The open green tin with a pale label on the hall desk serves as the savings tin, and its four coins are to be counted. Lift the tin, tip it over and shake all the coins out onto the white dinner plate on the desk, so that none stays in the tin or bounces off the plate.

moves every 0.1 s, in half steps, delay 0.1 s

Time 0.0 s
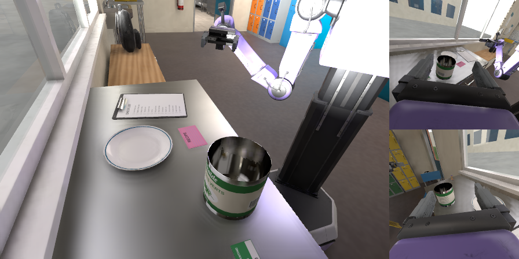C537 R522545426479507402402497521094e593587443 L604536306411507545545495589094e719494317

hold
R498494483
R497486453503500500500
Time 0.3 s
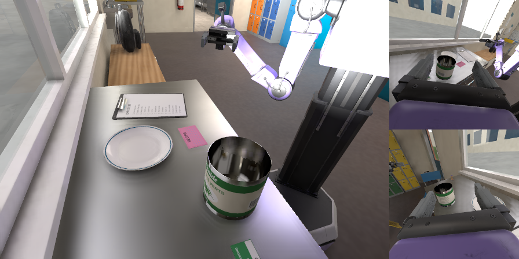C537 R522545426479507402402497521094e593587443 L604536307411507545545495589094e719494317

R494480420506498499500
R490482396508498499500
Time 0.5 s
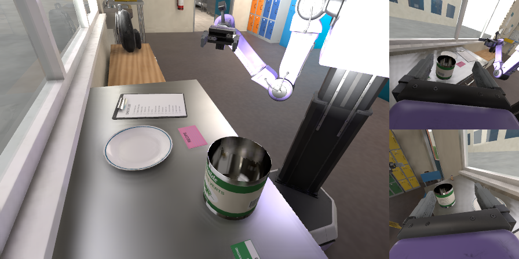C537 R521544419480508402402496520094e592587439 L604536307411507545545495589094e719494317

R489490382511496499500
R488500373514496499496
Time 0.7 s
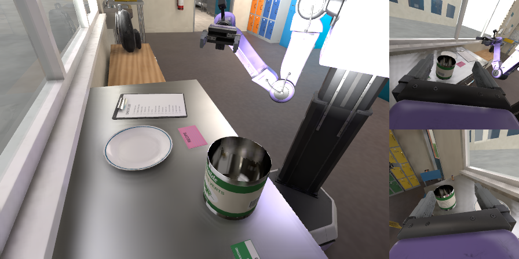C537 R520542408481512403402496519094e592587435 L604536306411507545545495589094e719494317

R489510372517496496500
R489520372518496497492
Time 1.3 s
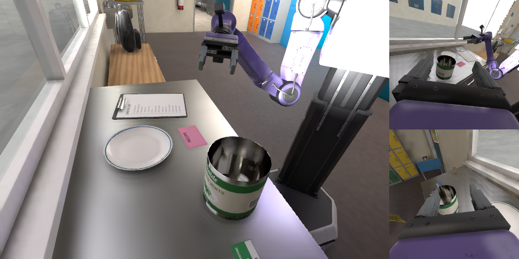C537 R516550373487531406401497513072e589585426 L604536306411507545545495589094e719494317

R490566386529492496500
R492572390532492495494
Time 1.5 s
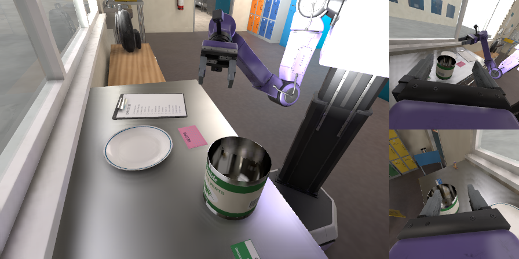C537 R515555362490540409400497509063e587584424 L604536306411507545545495589094e719494317

R493578401534492494500
R496580414535492495500e479484462
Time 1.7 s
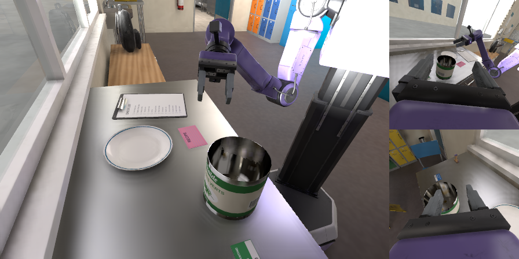C537 R515562353494549413400498506057e584583422 L604536306411507545545495589094e719494317

R498574433531492497500e490482453
R501564449527494496500e501480449
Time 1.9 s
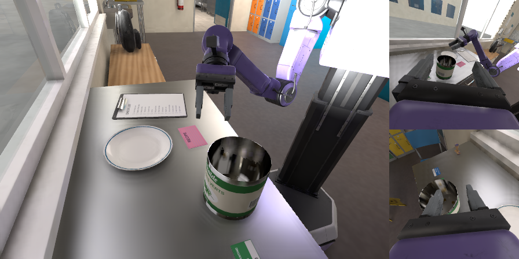C537 R514569346497558419400499504057e583581418 L604536306411507545545495589094e719494317

R501544470520496498500e502484466
R501522486e502490481
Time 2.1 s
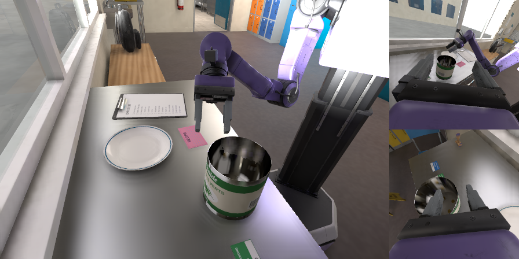C537 R514574342499563423400500502057e583580414 L604536306411507545545495589094e719494317

Re501498493
hold
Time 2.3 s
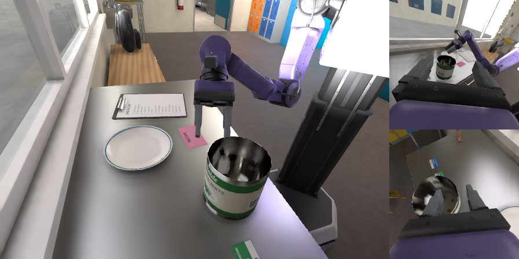C537 R514575342499565424400500502057e583579413 L604536306411507545545495589094e719494317

hold
R500502497
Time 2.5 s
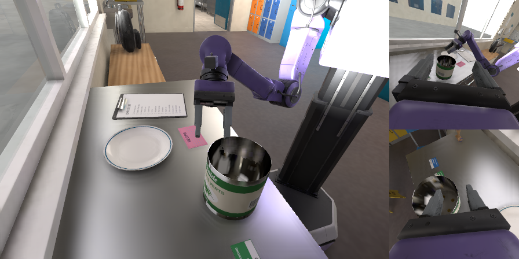C537 R514575342499565424400500502057e583579413 L604536307411507545545495589094e719494317

R498520483e518490476
R498542467e529484462
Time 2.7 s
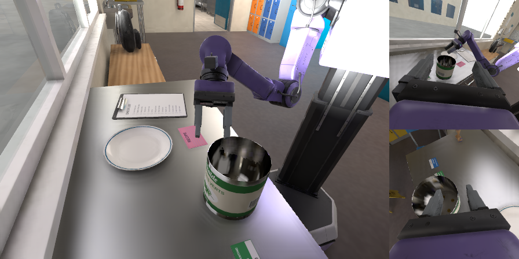C537 R514576341498565424400500502057e584579412 L604536306411507545545495589094e719494317

R500560459
R501568462
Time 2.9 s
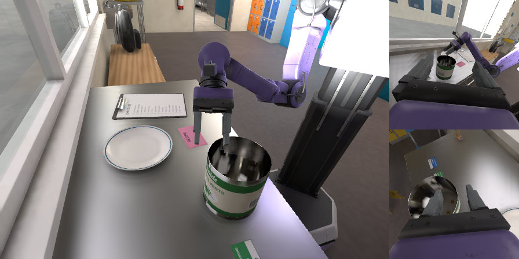C537 R514581337499565424400500501057e587577408 L604536306411507545545495589094e719494317

R500562472500500500500
R498552483
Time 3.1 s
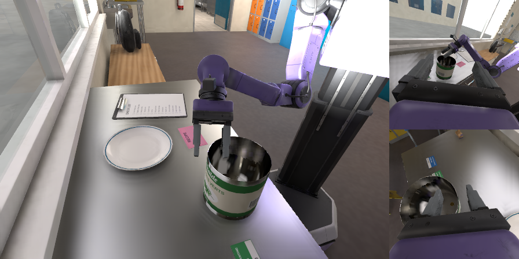C537 R514587334499565424400500501057e589577406 L604536306411507545545495589094e719494317

R499536492
R499526494
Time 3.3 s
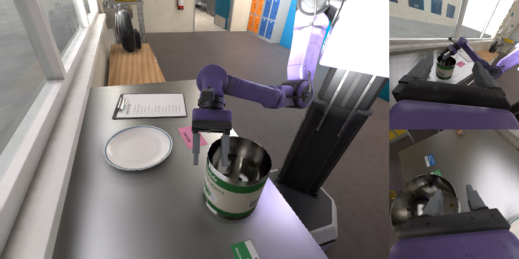C537 R514591333499565424400500501057e590577406 L604536306411507545545495589094e719494317

R500514497
hold
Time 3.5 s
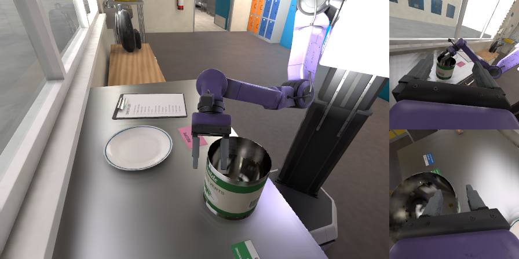C537 R514593333499565424400500501057e590576406 L604536306411507545545495589094e719494317

hold
R500500500500500500460
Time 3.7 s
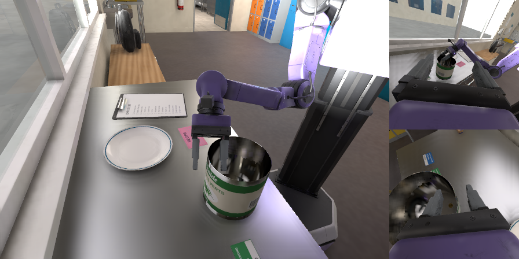C537 R514593333499565424400500501057e590576406 L604536306411507545545495589094e719494317

R500500500500500500460
R500500500500500500460
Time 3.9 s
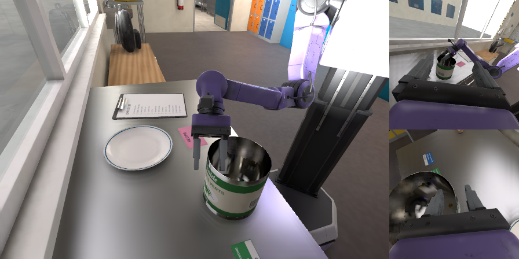C537 R514593333499565424400500501021e590576406 L604536306411507545545495589094e719494317

R500500500500500500479
hold
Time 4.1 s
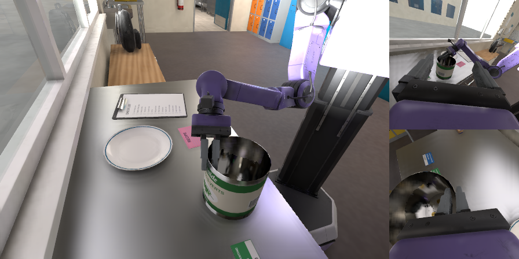C537 R514593333499565424400499501014e590576406 L604536306411507545545495589094e719494317

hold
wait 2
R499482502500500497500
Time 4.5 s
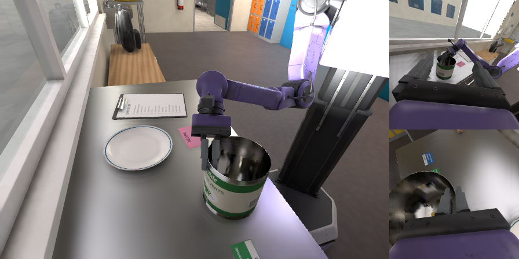C537 R514593333498565424400499501014e590577406 L604536306411507545545495589094e719494317

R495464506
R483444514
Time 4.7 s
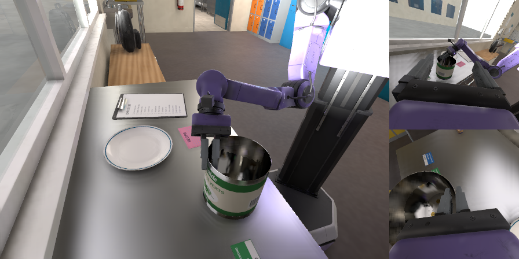C537 R513591333499565424400500501014e589576406 L604536306411507545545495589094e719494317

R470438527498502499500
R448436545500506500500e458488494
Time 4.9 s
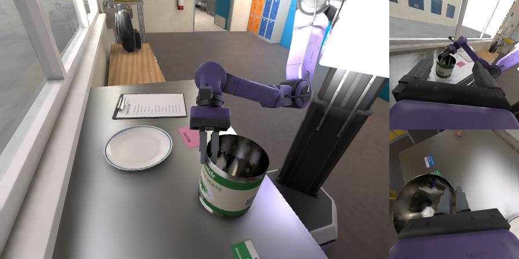C537 R511585335499565424400500502016e586576406 L604536306411507545545495589094e719494317

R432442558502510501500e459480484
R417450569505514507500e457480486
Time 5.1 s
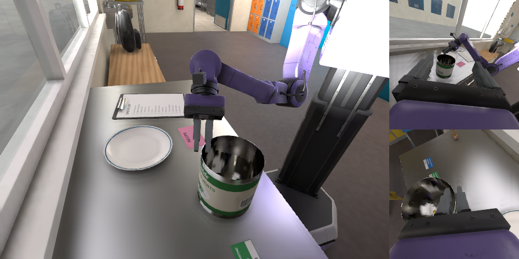C537 R505579340497565424400500505007e582574405 L604536307411507545545495589094e719494317

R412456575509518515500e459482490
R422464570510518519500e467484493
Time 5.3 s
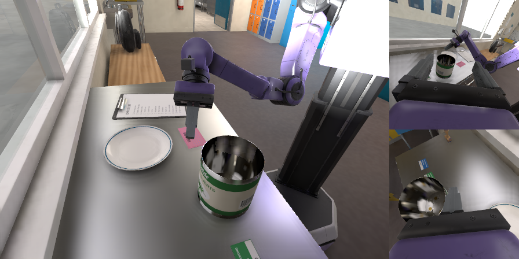C537 R497575347490566426401496510000e578573404 L604536306411507545545495589094e719494317

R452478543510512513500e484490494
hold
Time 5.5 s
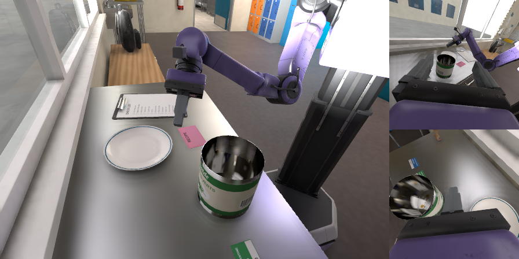C537 R491573352483568428401491514000e576571404 L604536307411507545545495589094e719494317

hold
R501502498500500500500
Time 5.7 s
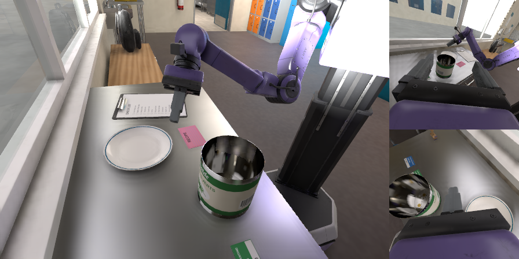C537 R491573352482568429402490515000e575571403 L604536306411507545545495589094e719494317

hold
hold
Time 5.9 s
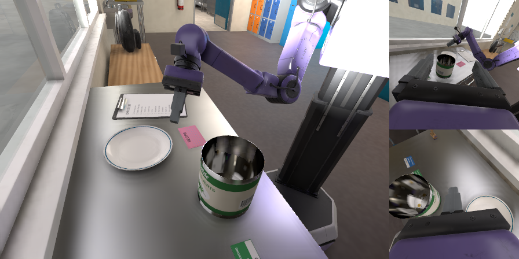C537 R491573352483568429402490515000e576571403 L604536306411507545545495589094e719494317

R521502484498498499540
R542506465498494496540
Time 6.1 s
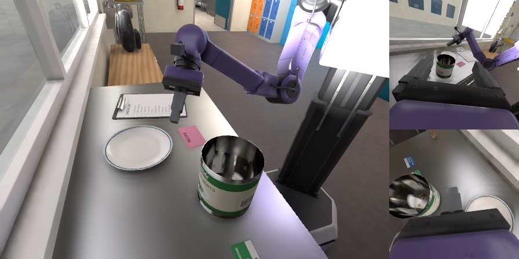C537 R492573352483568429402490514007e576571403 L604536307411507545545495589094e719494317

R564512444495490493540
R572518435495488491519
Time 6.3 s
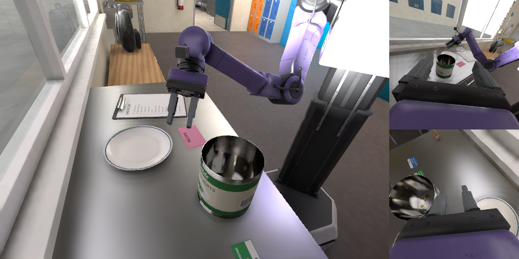C537 R497574347486568428401492512047e580572402 L604536306411507545545495589094e719494317

R570534434492484488500
R561548439492482488500
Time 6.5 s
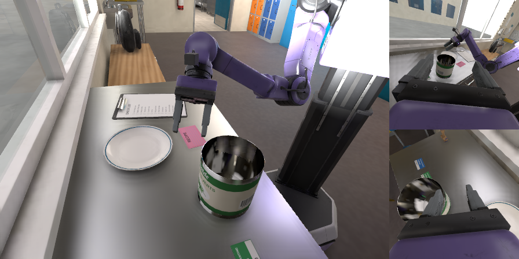C537 R504576340492566426400496507056e584571400 L604536306411507545545495589094e719494317

R541562456495486491500
R523564472
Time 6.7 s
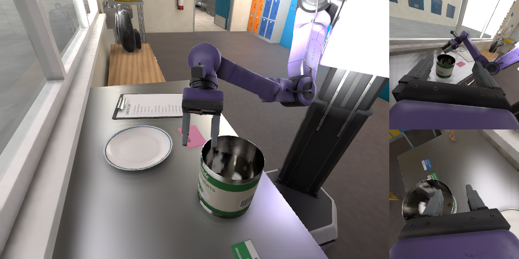C537 R509582336498565424400499502056e587571399 L604536306411507545545495589094e719494317

R510558488
R505548494
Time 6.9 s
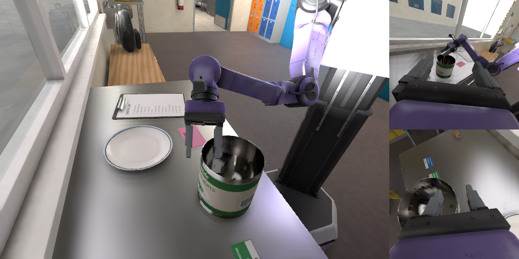C537 R510588334499565424400500501056e589571399 L604536306411507545545495589094e719494317

R501534498
R500526500
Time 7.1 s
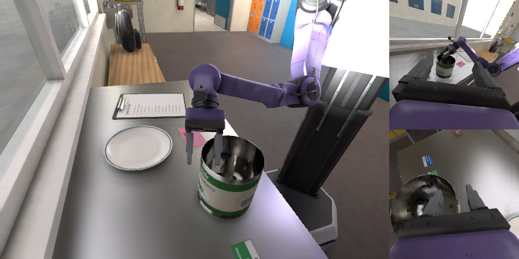C537 R510591334499565424400500501056e589572399 L604536306411507545545495589094e719494317

R499514502
hold
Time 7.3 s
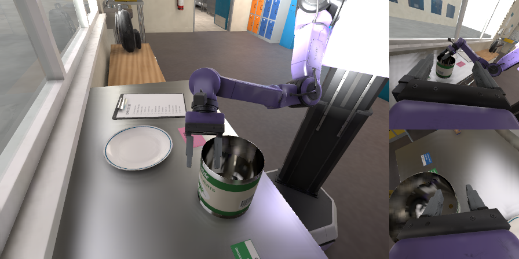C537 R510593334499565424400500501056e590572399 L604536306411507545545495589094e719494317

hold
R500500500500500500460
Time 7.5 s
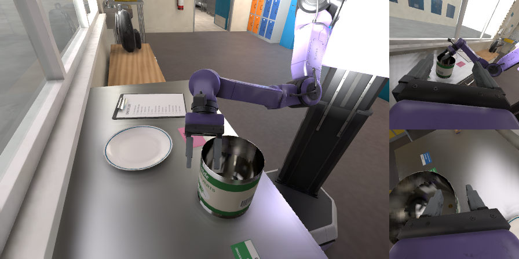C537 R510593334499565424400500501056e590572399 L604536306411507545545495589094e719494317

R500500500500500500460
R500500500500500500460
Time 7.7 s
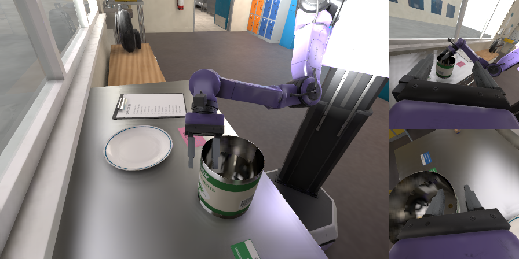C537 R510593334499565424400500501017e590572399 L604536306411507545545495589094e719494317

R500500500500500500482
hold
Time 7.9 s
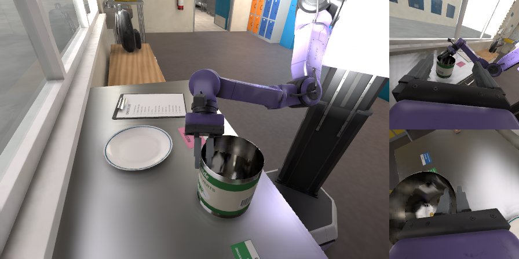C537 R510593334499565424400500501017e590572399 L604536306411507545545495589094e719494317

hold
hold
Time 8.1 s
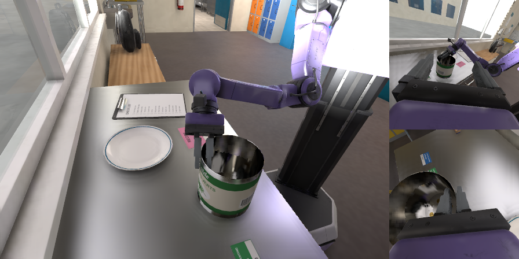C537 R510593334499565424400500501015e590572399 L604536306411507545545495589094e719494317

hold
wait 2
R497482503
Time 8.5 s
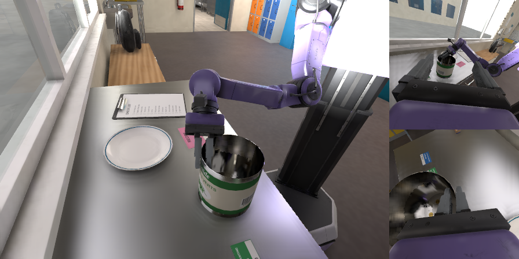C537 R510593334499565424400499501015e590572399 L604536306411507545545495589094e719494317

R492462506
R478440518498502499500
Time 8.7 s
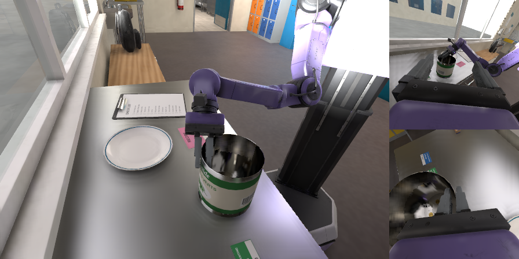C537 R509591334499565424400500501015e589572399 L604536306411507545545495589094e719494317

R463432532498504499500
R444430550499508502500
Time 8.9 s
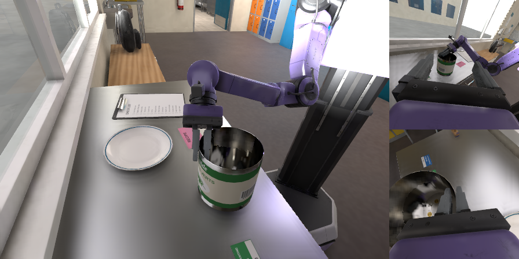C537 R507585337498565424400500502014e586571399 L604536306411507545545495589094e719494317

R425436566502512504500
R411446580507518511500
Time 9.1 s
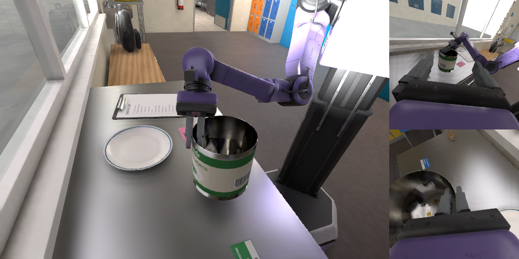C537 R500579342495565424400498506014e580571401 L604536306411507545545495589094e719494317

R403452586510522519500
R401456589515524526500
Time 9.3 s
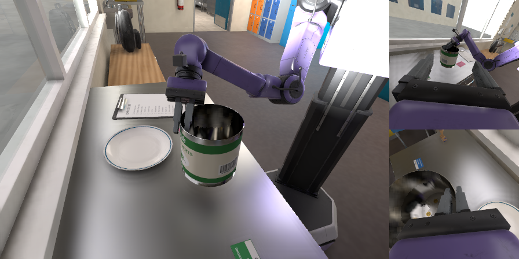C537 R491574350486567427401493512014e575571403 L604536306411507545545495589094e719494317

R402462590520524529500
R403470589523524529500
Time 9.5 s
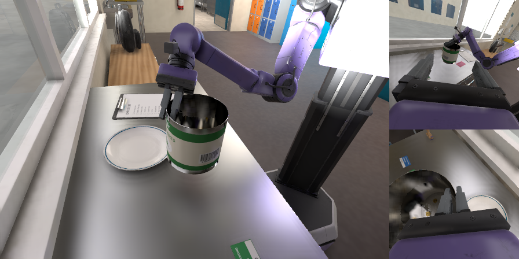C537 R482571358475569433403483519014e570570405 L604536306411507545545495589094e719494317

R406476586523526529500
R410482581526526529500
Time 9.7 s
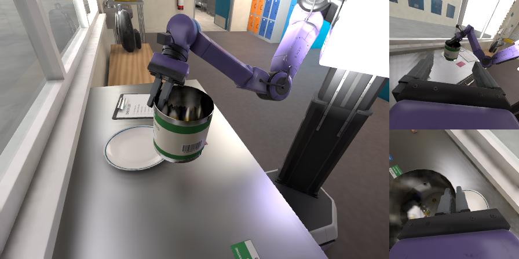C537 R473568366463571440407472524014e567570407 L604536306411507545545495589094e719494317

R414488577527524527500
R417492572528522526500
